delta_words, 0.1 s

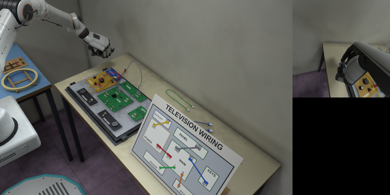R -267 881 1347, -3 99 15, 100 2 2, 10, tips 25 44 154, 25 89 156, 9 62 105, -14 57 94, -30 55 84. Base. Camera 967, 0 67 74, 100 0 0

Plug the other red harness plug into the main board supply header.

R right 55 down 14 near 17 tipaway 1 cw 6 tipright 1 close 1t500500500i500500500m500500500r500500500l500500500 B500500500
